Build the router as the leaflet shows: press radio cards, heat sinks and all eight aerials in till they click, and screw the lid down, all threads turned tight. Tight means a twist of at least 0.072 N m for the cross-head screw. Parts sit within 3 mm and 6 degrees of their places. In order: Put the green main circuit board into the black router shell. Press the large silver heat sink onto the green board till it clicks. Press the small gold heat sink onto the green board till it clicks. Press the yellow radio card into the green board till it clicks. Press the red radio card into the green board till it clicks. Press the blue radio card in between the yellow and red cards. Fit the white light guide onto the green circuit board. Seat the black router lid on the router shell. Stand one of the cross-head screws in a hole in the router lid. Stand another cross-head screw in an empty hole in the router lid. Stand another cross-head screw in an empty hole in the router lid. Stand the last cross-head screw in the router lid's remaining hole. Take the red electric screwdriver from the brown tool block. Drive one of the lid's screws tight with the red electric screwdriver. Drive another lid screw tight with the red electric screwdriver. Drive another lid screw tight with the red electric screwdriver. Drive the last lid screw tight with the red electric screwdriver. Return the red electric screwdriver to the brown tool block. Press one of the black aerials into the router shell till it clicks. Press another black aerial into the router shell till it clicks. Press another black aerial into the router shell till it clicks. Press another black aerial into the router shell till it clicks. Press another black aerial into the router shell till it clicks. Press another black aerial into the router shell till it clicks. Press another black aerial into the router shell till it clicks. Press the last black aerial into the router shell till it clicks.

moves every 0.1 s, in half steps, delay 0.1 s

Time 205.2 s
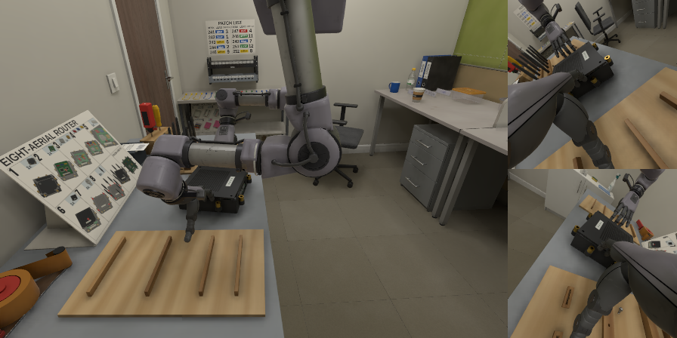C528 R477612487507600499483500401096t516462607i529632604m505632606r481633602l455625581e548548487 L462612393506600499487500401096t515537607i529368604m505367606r481367601l455375582e530547364

R499500496m500501499 L502500506
R498502494r500501500 L502500506m500498499
Rm500503498
Ri500501500m500504498 Lm500496498
Rm500505498r500503498 Li500498499m500495497
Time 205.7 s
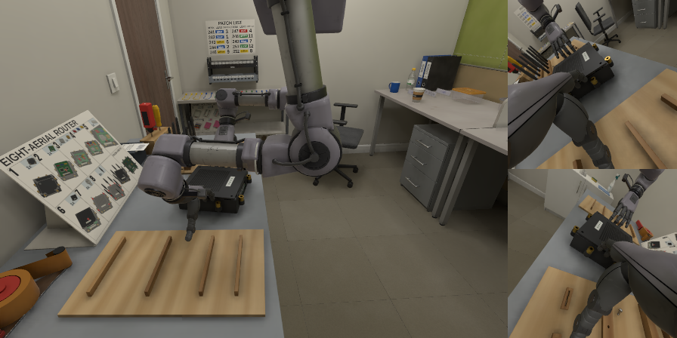C528 R476612486506600498483499401096t516462607i529631605m505631606r481631603l455625581e548548487 L462612393506600499487500401096t515537607i529369605m505370607r481367602l455375582e530546364

Lm500494497r500499500
R501500494i500502499m500506497 Li500497499
Rr500503497 Lm500493496
Rr500504497 Li500497498
R499502493m500507496 L501500507m500493495
R499500493i500502498 Lm500492495
R499494493m500508496r500504497 L501492507i500497497
R499484493i500503498 L501484507500500500500
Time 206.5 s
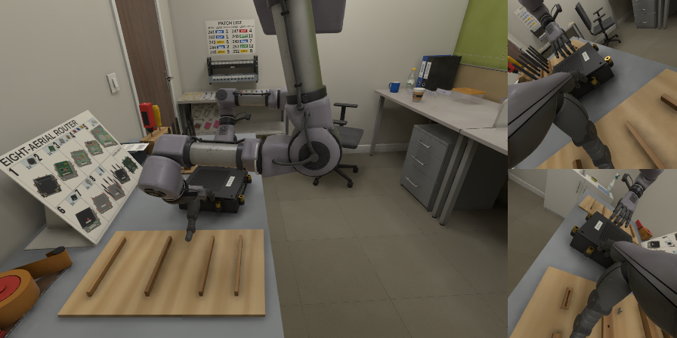C528 R476612486507600499483500401096t516462607i529631605m505631607r481632603l455625581e548548487 L462612393506600499487500401096t515537607i529369606m505369607r481367602l455375582e531547364

R498476494503496498500m500509495r499505496 L506484508502498499500i500496496m500490494r500499499
R496476495i500503498 L509488508503496498500
R497484492500496497500m500509494 Lm500489493
Ri500503497 Li501495497
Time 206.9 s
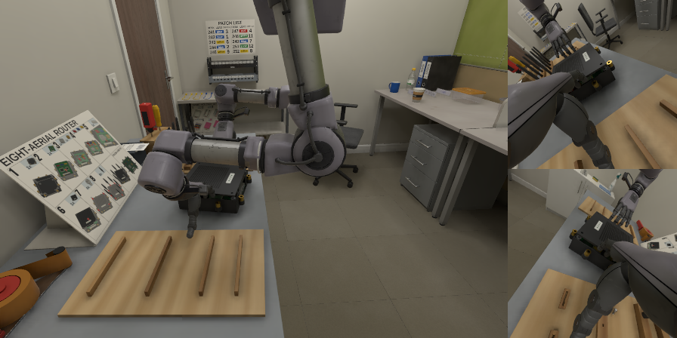C528 R476608487508600501484502401096t516462607i529632605m505632607r481632602l455625581e548548487 L464609393507600500489501401096t515537607i529369605m505369607r481367602l455375582e532546363

Rm500510493 Li501495496m500489492
Rr499505496 Lm500488492
L502498509502500499500
R499504493499498498500m500511493 L502502509500500497500m500488492
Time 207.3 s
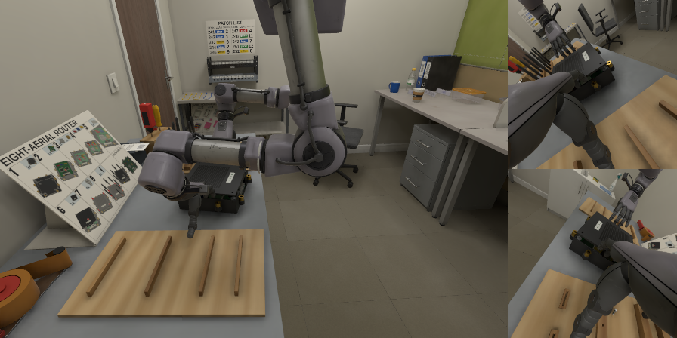C528 R476607487509600501484502401096t516462607i529632604m505632606r481632602l455625581e547548487 L464609393508600501489501401096t515537607i529369605m505369606r481367602l455375582e532546363

R498510491499498496500r499506496 L502508509499500496500i501495496
R498512491m500511493 L500510510499500496500m500487491
R500512490m500511492 L500512510
R501514492m500511492 L500514510
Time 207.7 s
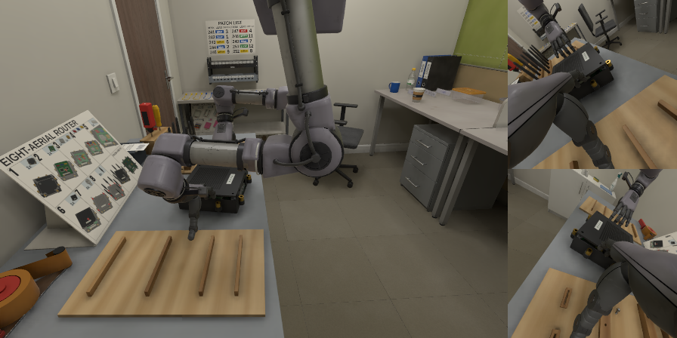C528 R476610487511599501484502401096t516462607i529632604m505632606r481633602l455625581e546548486 L464612393510599500489501401096t515537607i529368604m505368606r481366601l455375582e531546364

R500514490 L500512510m500487491
Rm500511492 L497506510
Lm500487491r500501500
R500500490m500512492 Lm500487491
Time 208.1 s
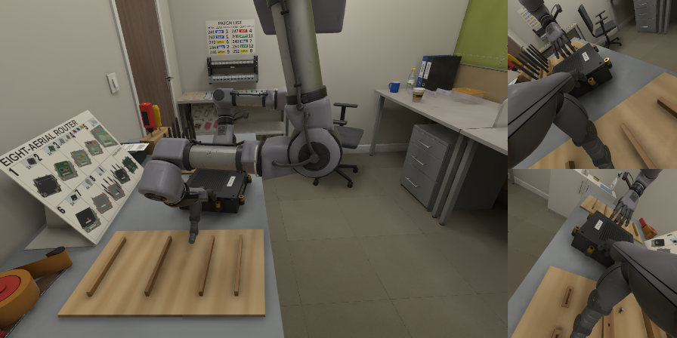C528 R476612487511599500484502401096t516462607i529632604m505632606r481633602l455625581e546548487 L464613393510599501489502401096t515537607i529367604m505367606r481367601l455375582e530546363

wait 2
R499500493 L499500508m500486491
R499500496i500502499 L499500506i500496498
R500498500m500512492r500504496 L498500501
R501498504 L498500497
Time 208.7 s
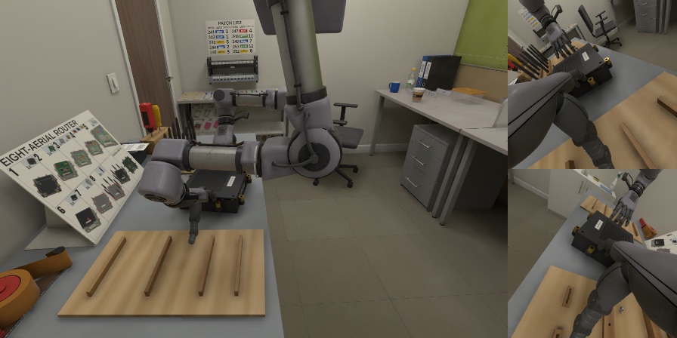C528 R476612487511599500484502401096t516462607i529634603m505634605r481635601l455625581e546548487 L464614392510599501489502401096t515537607i529366603m505365605r481367601l455375582e530546362

R500498510i500499501 L497498492i500499499m500490492
R502498516i500498501r500498501 L497498487i500502502
R503498520i500498501m500504497r500496503 L496496482i500504502m500497496
R504496525m500496503 L495494478m500501500
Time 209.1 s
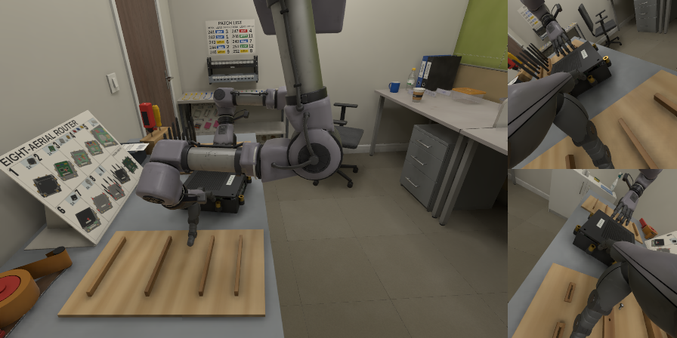C528 R477612490511599500485502401096t516462607i529633604m505644598r481636599l455625581e546547491 L464613390510599500489501401096t515537607i529365603m505355598r481367601l455375582e529546359

R503486520m500491506r500498502 L495486478i500502501m500509506
R502476516m500491506 L498476481m500510507
R502464512 L500466487m500508506
R502460509m500497502 L499462493m500504503
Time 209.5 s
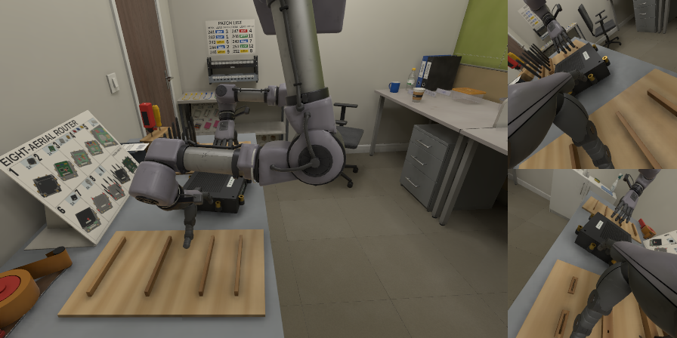C528 R477608494510599500485502401096t516462607i529632604m505635604r481633601l455625581e548546497 L463609386510599500489501401096t515537607i529368604m505364603r481367601l455375582e530545353

R501474504 L499474496
L500492497
hold
R500500500
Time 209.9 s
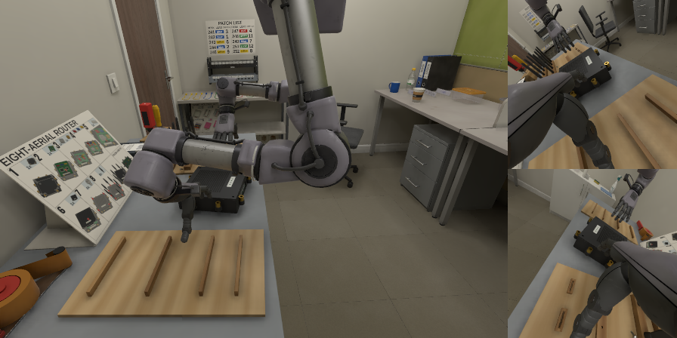C528 R478603495511599500485502401096t516462607i529632604m505633605r481633601l455625581e549546498 L463605385510599500489501401096t515537607i529368604m505366605r481367601l455375582e530544351

hold
Rt500502502i500497504m500493504r500498501
Rt500509508i499489512m500462509r502475511l502493509
Rt500518513i498482516m500427494r506432506l509458524
Rt499522513i497474516m500425473r507415476l516423508
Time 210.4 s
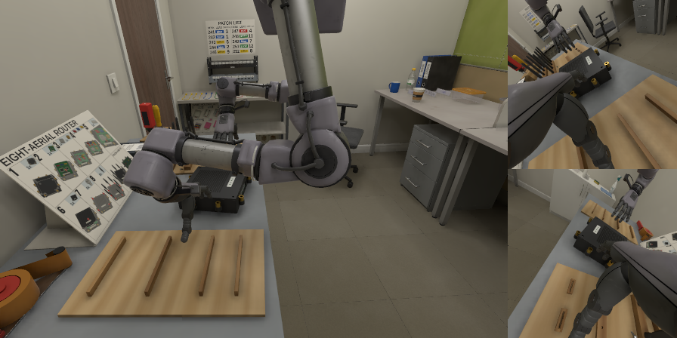C528 R478603495511599500485502401096t516470614i528624615m505594614r484605613l458614594e549546498 L463605385510599500489501401096t515537607i529368604m505366605r481367601l455375582e530544351

Ri498481510m500451464r505435455l516423472
Rt500510505r502472464l509455455
Rr500494482
Rm500498494r500499494
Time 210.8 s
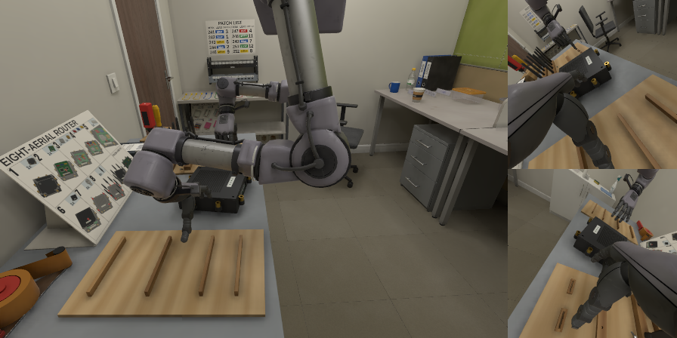C528 R478603495511599500485502401073t515487623i526605624m505545578r489540570l473538563e549546498 L463605385510599500489501401096t515537607i529368604m505366605r481367601l455375582e530544351

Rm500498496r500500496l500500497
Rr500500498
hold
hold
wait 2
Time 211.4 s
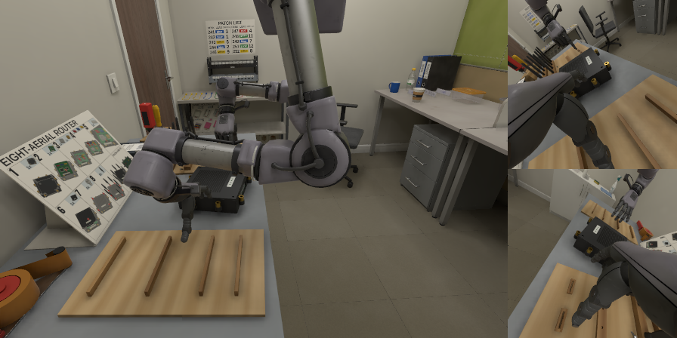C528 R478603495511599500485502401071t515488623i526605625m505543574r489540566l473538560e549546498 L463605385510599500489501401096t515537607i529368604m505366605r481367601l455375582e530544351

hold
R502500506t500503501i500497501 L500480500
R504502515500500497500t500505501i500495501 L497460500
R506504521500502497500t500506502i500494502 L480456498500492500500
R507506528500502497500t500512503i499488503m500500498r500500498l500500498 L461454496501482502500
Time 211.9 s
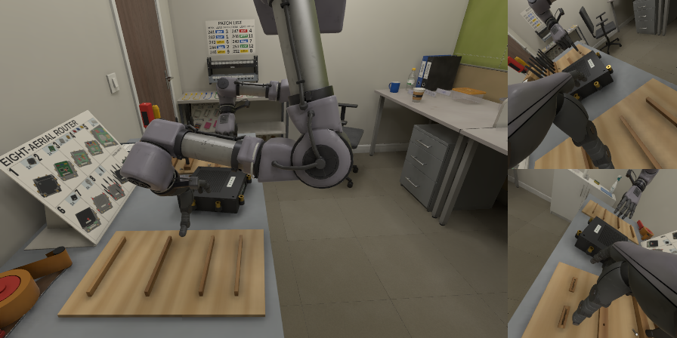C528 R479604498512599500485502401065t515492624i525600626m505543574r489540566l473538560e549545501 L461598385510600500491501400096t515537607i529368604m505366605r481367601l455375582e529544348

R511508533501502494500t500502500i500497500m500501500r500500499l500499500 L435440493500470503500
R510508538502502493500t500502499i500497499m500500501l500500501 L416426490500458503500
R512508544503504490500i500498498m500500501r500500501l500500501 L403418488498448504500
R515510547503504490500t500503499i500499499 L403418488499440506500
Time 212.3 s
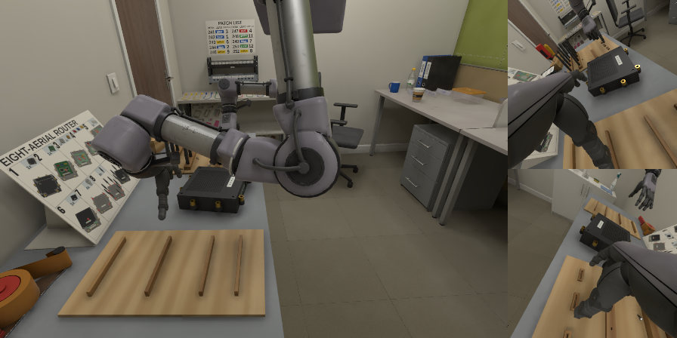C528 R481605506517598501483504402056t515498625i525594626m505544574r489540565l473537560e549543509 L444583382507600502521500402096t515537607i529368604m505367605r481367601l455375582e520542338

R517510553501504489500t500504500i500496500 L402416489498432507500
R515510552503504488500t500506499i500495497 L403416488497428505500
R514510553503504488500t500506497 L403414490495426507500
R515512552501504489500t500506494i500495494 L403412490494428505500
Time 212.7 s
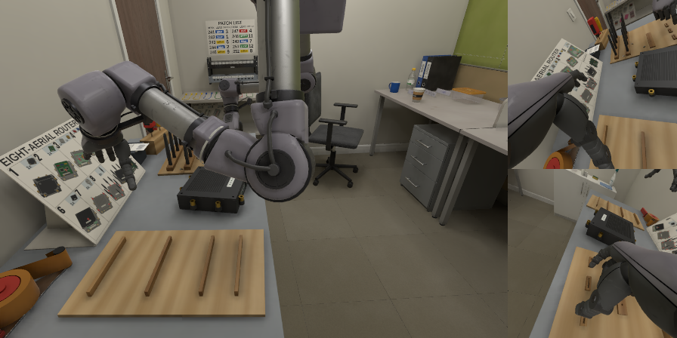C528 R485608517526596502480507402046t516504623i524587624m505544574r489540566l473538560e547540517 L422564380502600502569500427096t515537607i529368604m505367605r481367601l455375582e509544341

R517510553501504489500t500505493i500495493 L409418495494442502500
R515510554503504488500t500505492i500495493 L413424497494458502500
R513510551504504489500t500505493i500496493 L433444500496478501500
R516512549501504489500t500505493i500496493 L453462499498490501500
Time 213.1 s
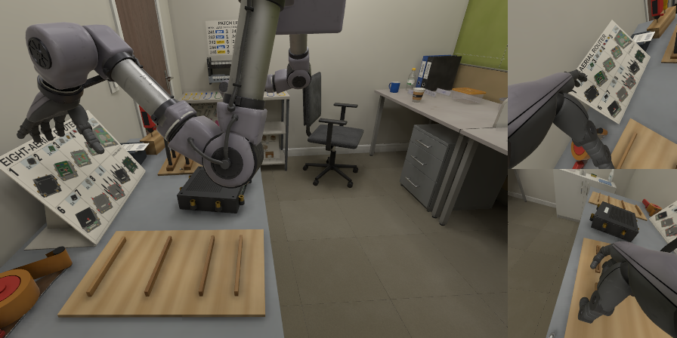C528 R489610529535594502478511403036t516511614i524581615m505544574r489540566l473538560e544537523 L404548379500600500588500453096t515537607i529368604m505367605r481367601l455375582e489546357

R516512549501504489500t500505494i500496494 L478482497498496501500
R515510547503502490500t500506496i500495497
R515508542503502490500i500495499
R511508537502502493500t499505499i499494500 L500502500
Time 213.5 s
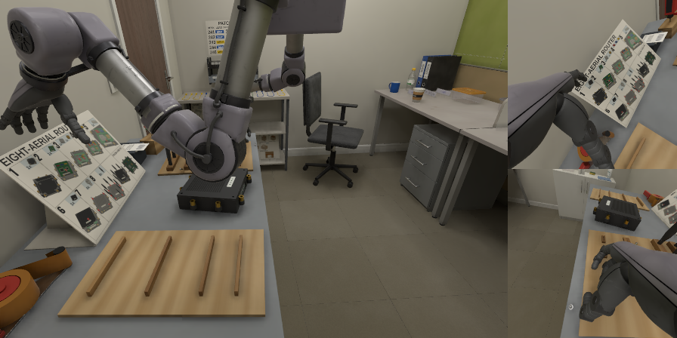C528 R492612539542591502476513404027t516518608i523575609m505544574r489540566l473538560e539536527 L401545379500600500589500455096t515537607i529368604m505367605r481367601l455375582e485545358

R509506531501502494500t500506500
R507504525t500507500i500494500
R507504518500500497500t500508500
R504502512t500508500i500495500
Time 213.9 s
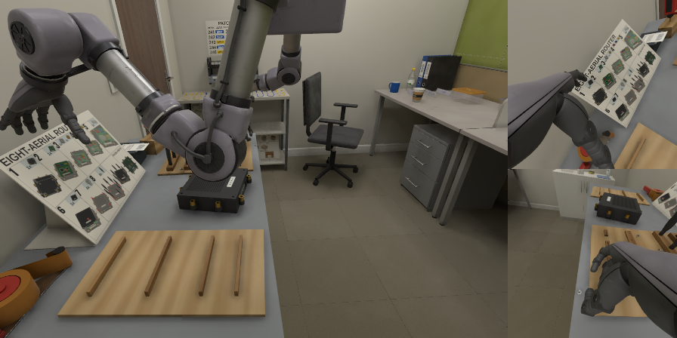C528 R494613545545589501476514404016t516525608i523568609m505544574r489540566l473538560e536535528 L401545379500600500589500455096t515537607i529368604m505367605r481367601l455375582e485545358

R501502504502500499500i500495500
Rt500501500i500495500
R500500500t500498500
Rt500499500
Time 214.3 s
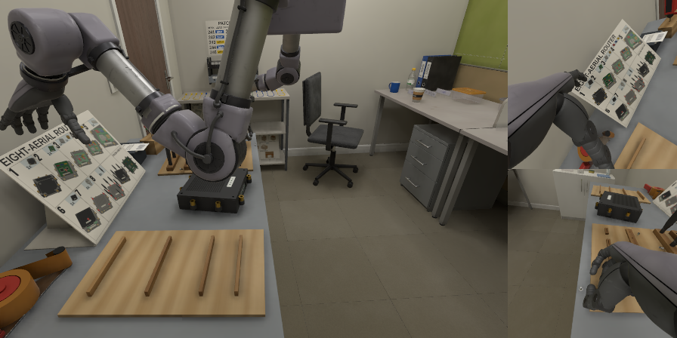C528 R494614546545589502476514404009t516529608i522563609m505544574r489540566l473538560e535535528 L401545379500600500589500455096t515537607i529368604m505367605r481367601l455375582e485545358

Rt500499499i500498499
Rt500504498i499494498m500500498r500500498l500500498
R504510499t500502500i500500501m500500501r500501500l500500499
R513524500t500503500i500499500m500500499
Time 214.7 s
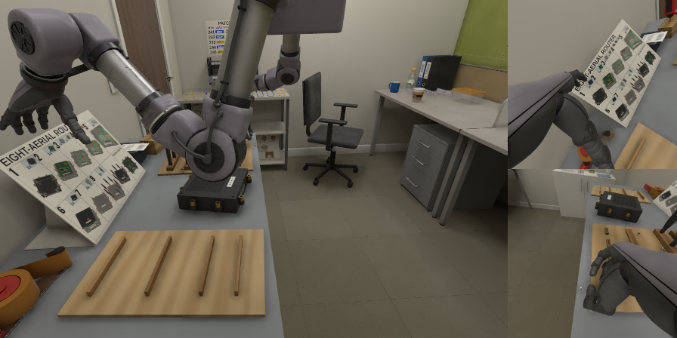C528 R495614546545589502476515404005t516531607i522559608m505544573r489540565l473538558e535535528 L401545379500600500589500455096t515537607i529368604m505367605r481367601l455375582e485545358

R517534502t500500501i500503501m500500501r500500501l500500501
R517532502
R513526500
R510520500
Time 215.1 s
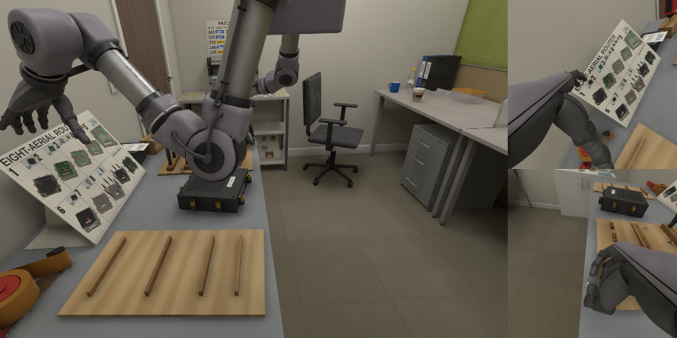C528 R498621546546589502476514404006t516531608i522561609m505544574r489540566l473538559e533536526 L401545379500600500589500455096t515537607i529368604m505367605r481367601l455375582e485545358

R506512501
hold
Rt500504500i500497500
R501502502t500505500i500495500
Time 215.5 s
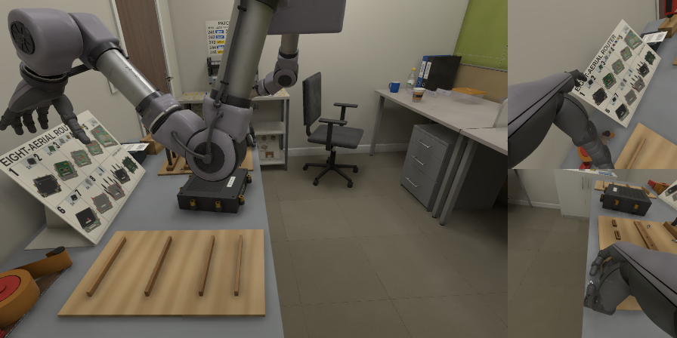C528 R499622546545589502476514404006t516532608i522561609m505544574r489540566l473538559e533537526 L401545379500600500589500455096t515537607i529368604m505367605r481367601l455375582e485545358

Rt500505500
Rt500503500i500495500
Rt500502500i500495500
Rt500502500i500495500
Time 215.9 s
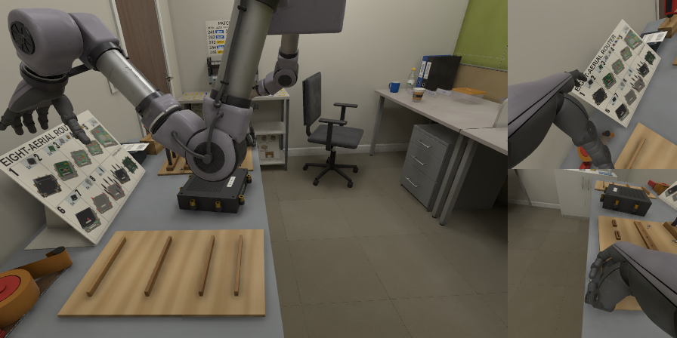C528 R499623546545589502476514404000t516537608i522555609m505544574r489540566l473538559e533537526 L401545379500600500589500455096t515537607i529368604m505367605r481367601l455375582e485545358

Rt500503500i500495500
Rt500504500
Rt500500499i500499499
Rt501502498i500498498m500500498r500500498l500500498
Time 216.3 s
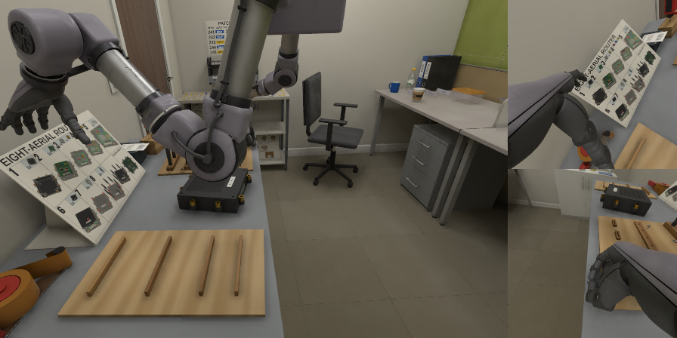C528 R499623546545589502476514404000t515538609i521551610m505544574r489540566l473538559e533537526 L401545379500600500589500455096t515537607i529368604m505367605r481367601l455375582e485545358

Rt501503498i500497498m500500497r500500497
Rm500500497l500500497
Rt500503499m500500497r500500497
Rm500500497r500500497l500501498
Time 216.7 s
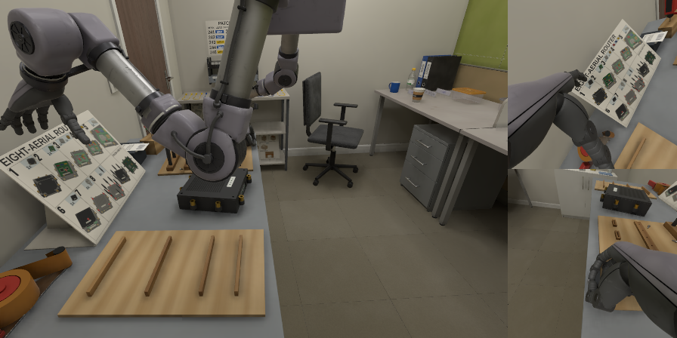C528 R499623546545589502476514404000t516538608i521551609m505544571r489540563l473538556e533537526 L401545379500600500589500455096t515537607i529368604m505367605r481367601l455375582e485545358

hold
R503498500
R503490500
R500484500501500502500
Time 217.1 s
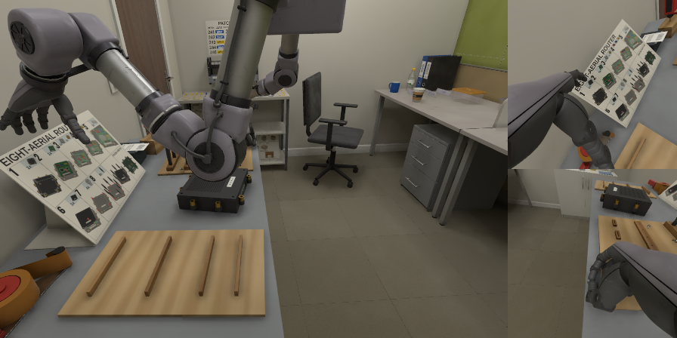C528 R499622546545589502476515404000t515538608i521551609m505544569r489540561l473538555e534536526 L401545379500600500589500455096t515537607i529368604m505367605r481367601l455375582e485545358

R497484500
R489488493500500513500
R475488482499500531500
R464490467497500551500
